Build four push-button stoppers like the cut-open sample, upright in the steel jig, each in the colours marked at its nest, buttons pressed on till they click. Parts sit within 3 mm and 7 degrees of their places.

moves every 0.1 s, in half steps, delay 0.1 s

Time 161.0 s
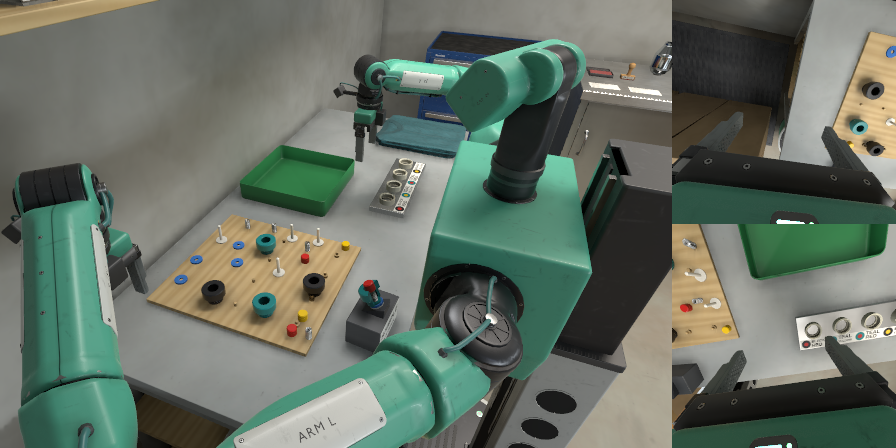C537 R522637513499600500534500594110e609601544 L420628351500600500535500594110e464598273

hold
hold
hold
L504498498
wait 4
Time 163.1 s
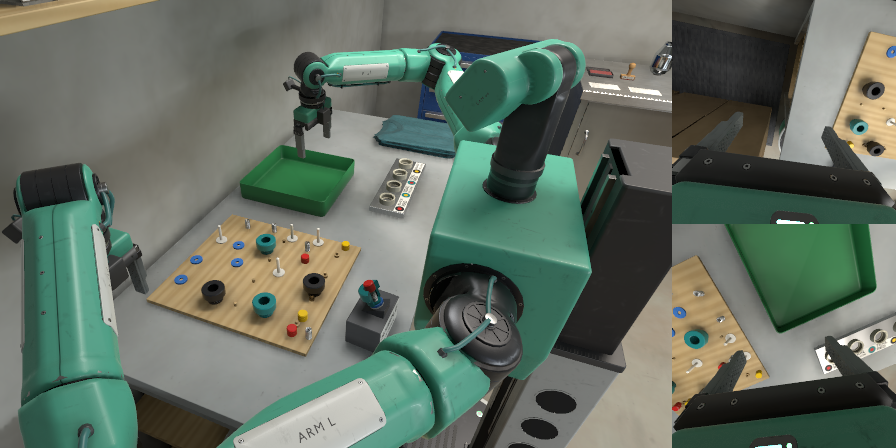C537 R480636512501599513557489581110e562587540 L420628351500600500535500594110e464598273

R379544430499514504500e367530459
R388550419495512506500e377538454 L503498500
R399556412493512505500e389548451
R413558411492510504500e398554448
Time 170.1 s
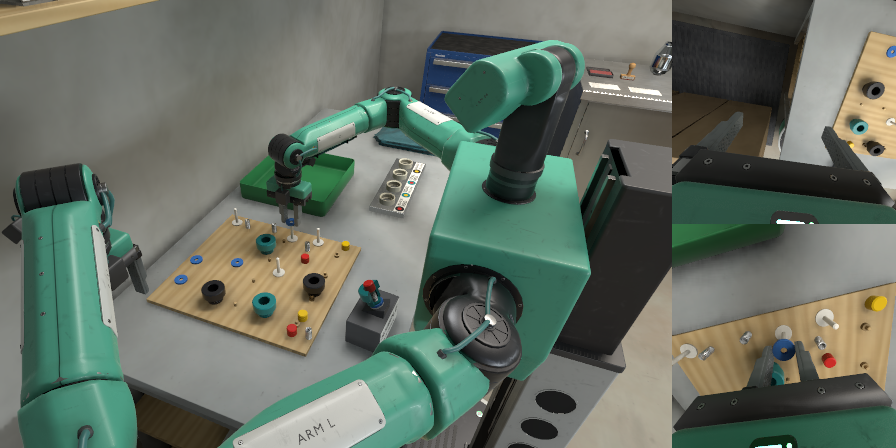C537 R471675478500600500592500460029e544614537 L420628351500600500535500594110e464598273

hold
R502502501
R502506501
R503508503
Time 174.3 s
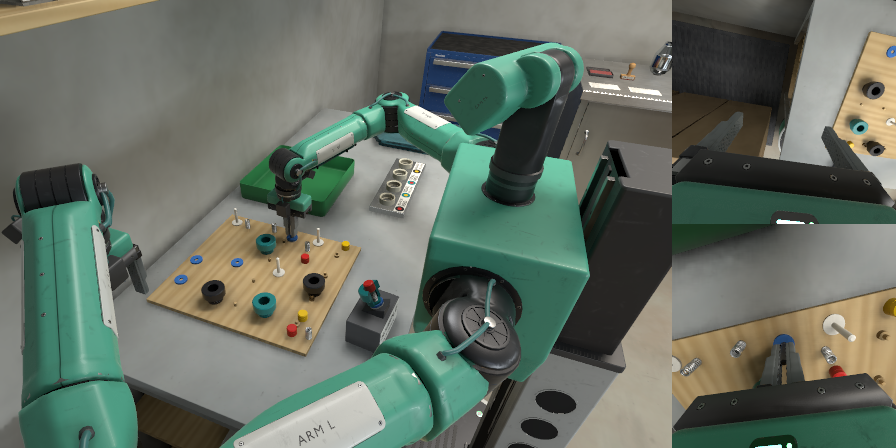C537 R471685478500600500592500460007e543618536 L420628351500600500535500594110e464599273

hold
R500488500
R500468500
R509442508
R523420522
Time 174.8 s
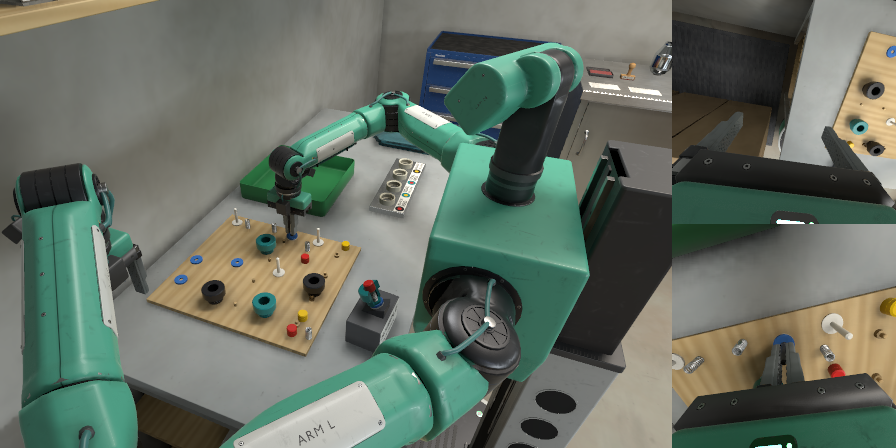C537 R471681478500600500592500460007e545615537 L420628351500600500535500594110e464599273

R541424545
R560450566
R572476582e598490533
R577486586
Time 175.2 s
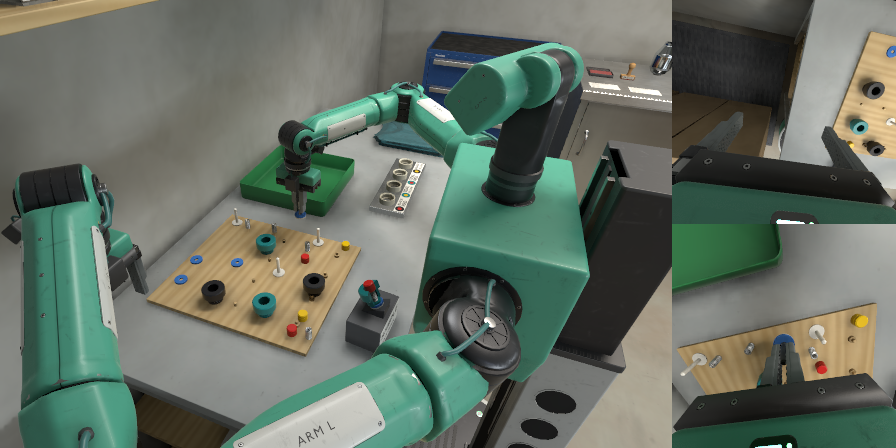C537 R481668489500600500592500460007e561611543 L420628351500600500535500594110e464598273

R577492586
R577496586
R577494586
R578496584
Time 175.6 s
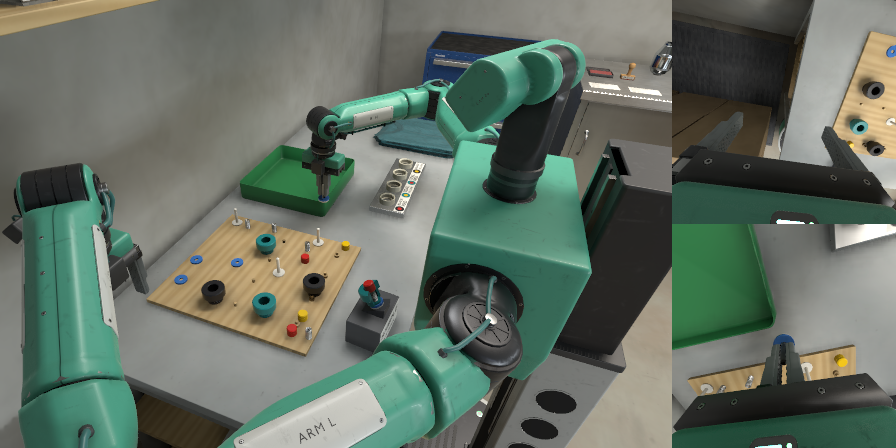C537 R497667507500600500592500460007e585612547 L420628351500600500535500594110e464598273

R578498587
R577500586
R577500586
R577500586500500500500
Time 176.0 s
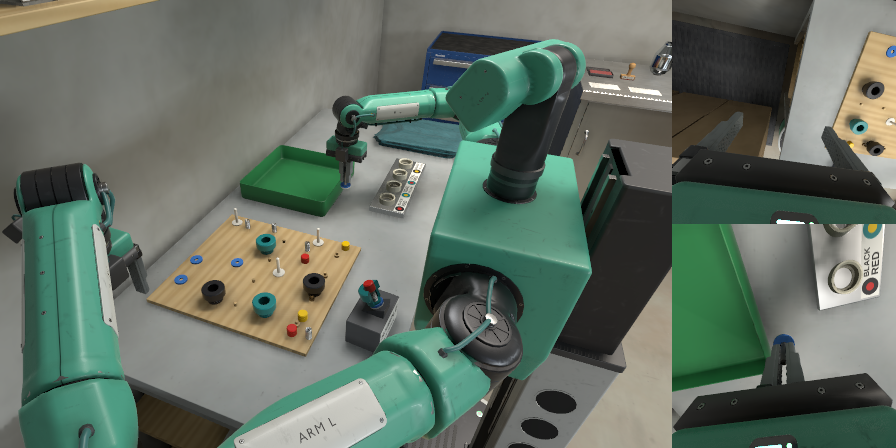C537 R513667526500600500592500460007e607613545 L420628351500600500535500594110e464598273

R577500586e582510480
R577500583e573510478
R577500586e566510477
R577500586e560506475
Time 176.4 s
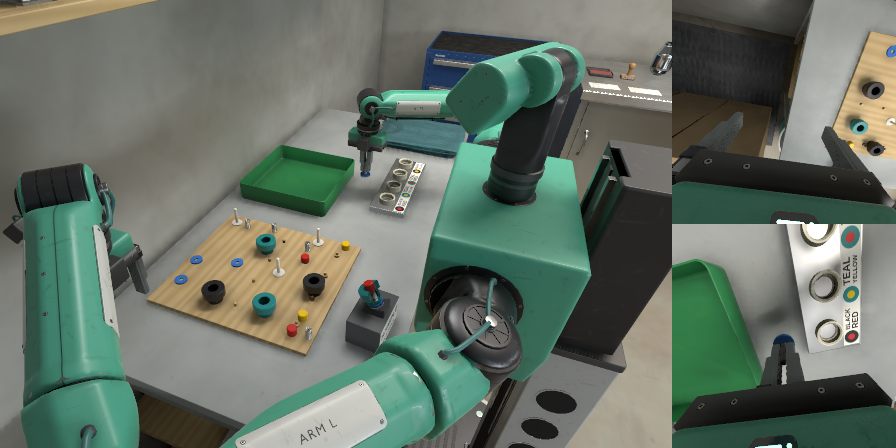C537 R531667547500600500592500460007e625615540 L420628351500600500535500594110e464599273

R577502583e553508477 Le497500503
R577502583e545506478
R577502586e538506480
R577502586
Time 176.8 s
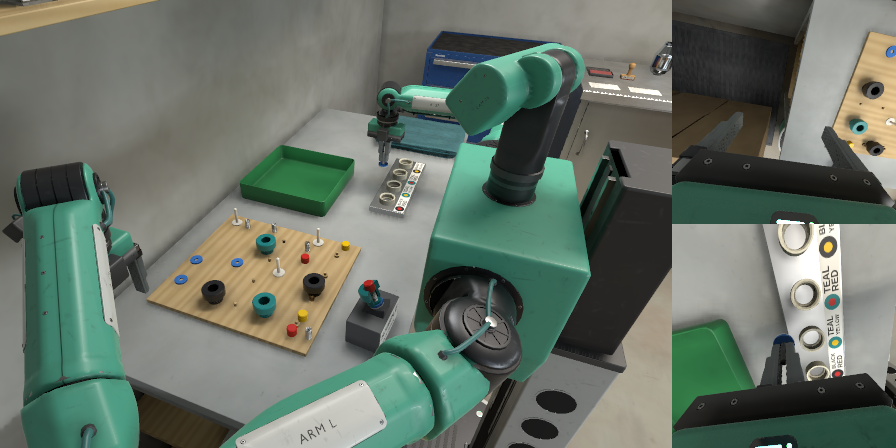C537 R545668563500600500592500460007e636616535 L420628351500600500535500594110e464599273

R575502584
R575502582
R564502570
R545500549
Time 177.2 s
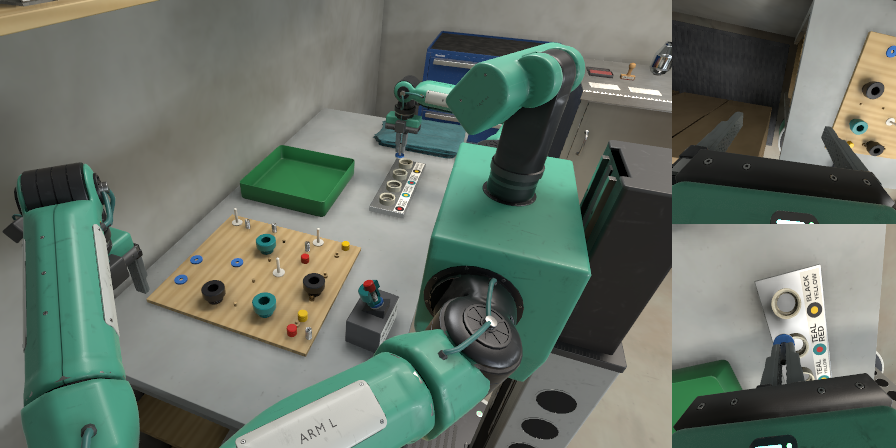C537 R561669581500600500592500460007e641616532 L420628351500600500535500594110e464599273

R527498528501500498500
R512498510
hold
hold
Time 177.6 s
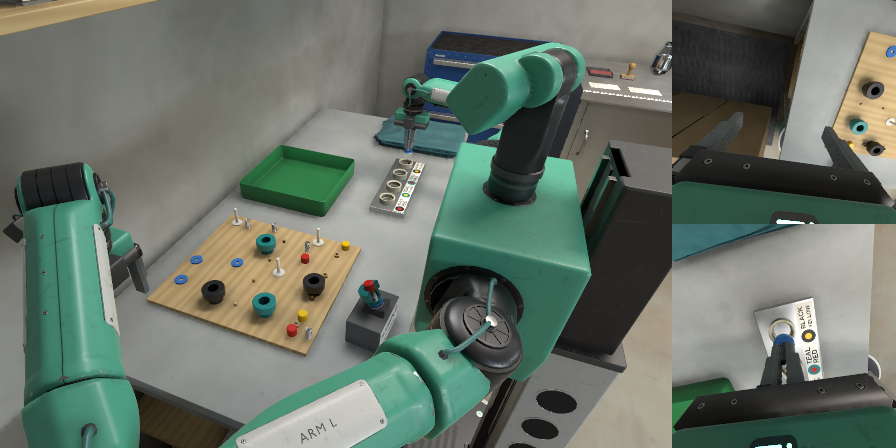C537 R565669586500600500592500460007e641616531 L420628351500600500535500594110e464599273

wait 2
R500496497
hold
R498496496
Re497508500
hold
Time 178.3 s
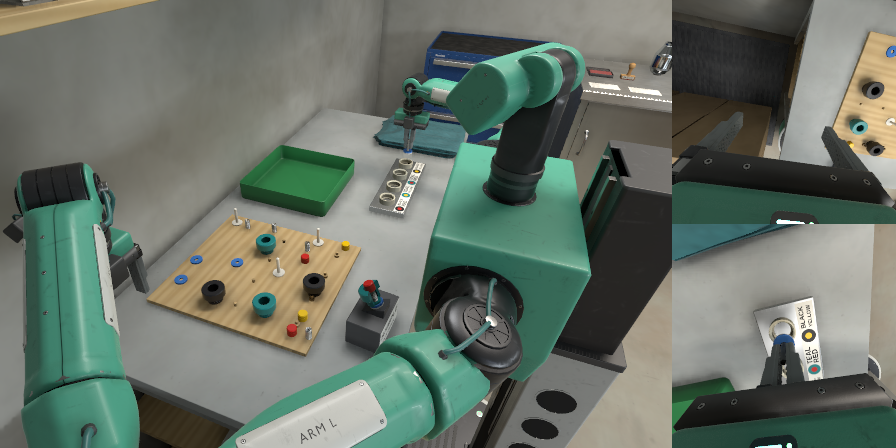C537 R565669586500600500592500460007e641617531 L420628351500600500535500594110e464599273

hold
R500514500
R499532502
R500544500
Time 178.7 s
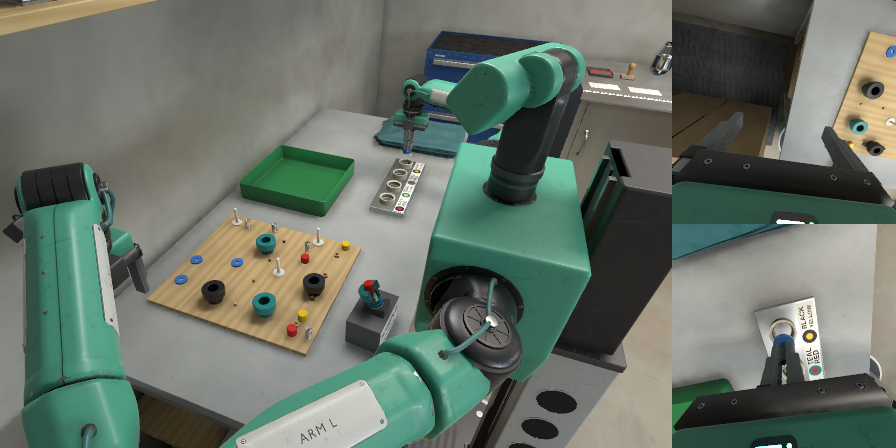C537 R565673586500600500592500460007e641617532 L420628351500600500535500594110e464599273

R500542500
R501536498
R501526498
R501518498
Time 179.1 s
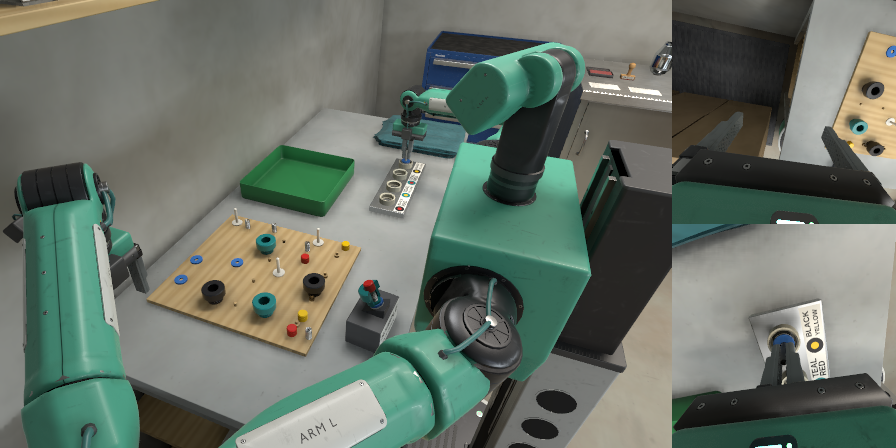C537 R565681587500600500592500460007e640616532 L420628351500600500535500594110e464599273

R501510498
hold
hold
hold
R500498497500500500540
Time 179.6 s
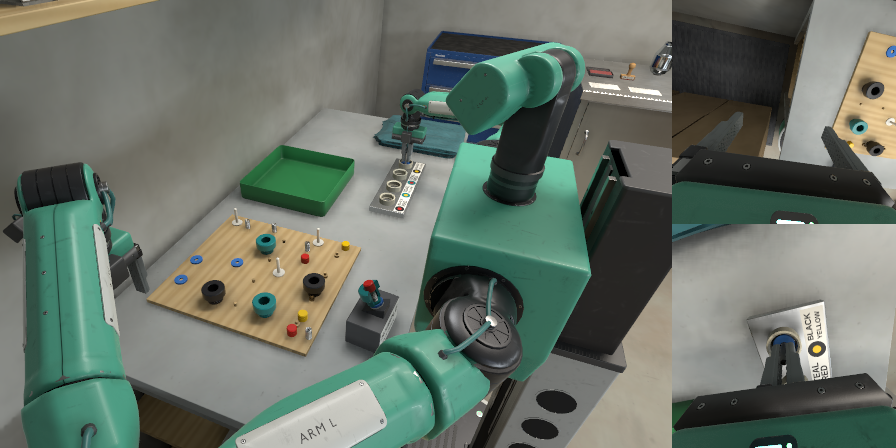C537 R565683587500600500592500460007e640616532 L420628351500600500535500594110e464599273

R500498497500500500540
R501498498500500500540
R503498497500500500525
hold
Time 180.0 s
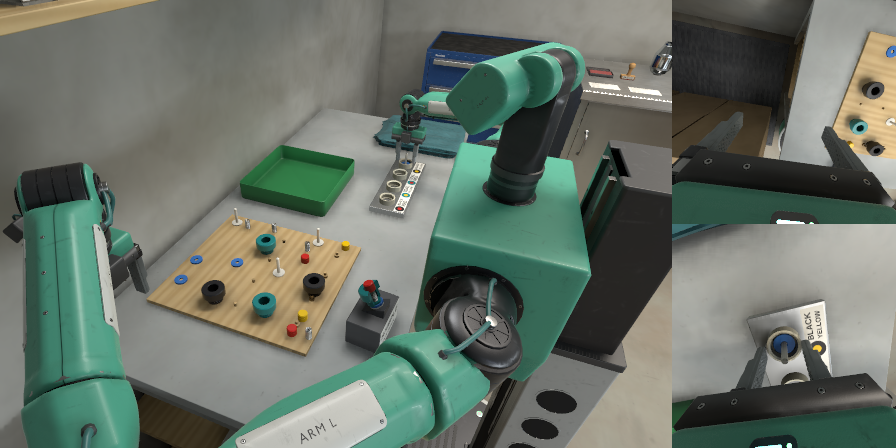C537 R565683587500600500592500460064e640616532 L420628351500600500535500594110e464599273

R501496498
R501486498
R501468498
R496454489
